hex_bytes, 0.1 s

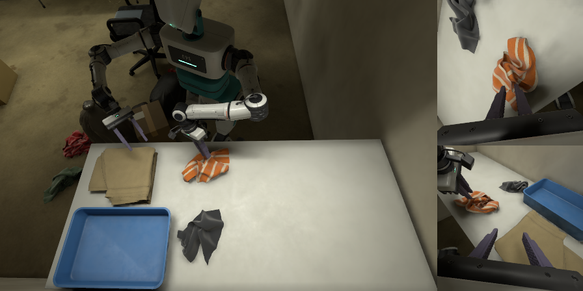R -423 893 510, 44 71 -55, -79 0 -62, 69. L -112 960 478, 30 90 -30, -67 43 61, 24. Base. Camera 1869, -5 88 48, 100 5 0

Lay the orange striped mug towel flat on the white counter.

7F27FC7E980080080075F80781981382A7F6809D09800800800
